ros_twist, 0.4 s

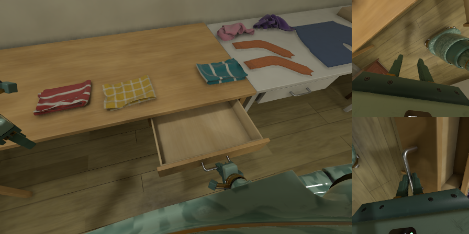R 259 -247 723, 65 -1 -76, 76 0 65, 12. L 419 350 992, 0 1 -100, -71 -71 0, 39. Base. Head -15 56. Camera 125 -19 1393, 54 -14 -83, -26 -97 0

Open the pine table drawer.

right_twist: {linear: {x: -0.023, y: 0.001, z: 0.000}, angular: {x: 0.00, y: 0.00, z: 0.00}}
right_gripper: {position: 0.006}
left_twist: {linear: {x: 0.000, y: 0.000, z: 0.000}, angular: {x: 0.00, y: 0.00, z: 0.00}}
left_gripper: {position: 0.039}
cmd_vel: {linear: {x: 0.000, y: 0.000}, angular: {z: 0.000}}
head: {pan: 0.00, tilt: 0.00}
